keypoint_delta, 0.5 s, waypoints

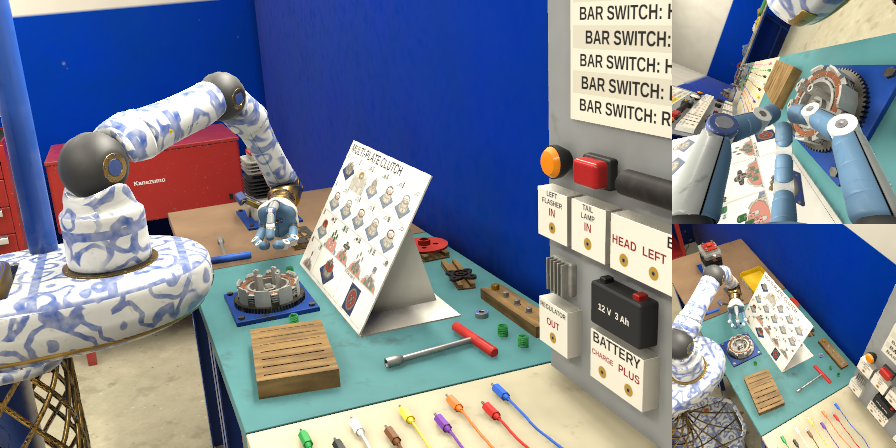R -170 447 1451, -8 19 -98, 0 98 19, 8, tips 0 -13 147, 10 6 146, -10 6 147. Base. Camera 1355, -2 28 96, 100 9 0

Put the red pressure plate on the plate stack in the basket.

R501361501499497500500506502t500500500i500500500m500500500 B500500500
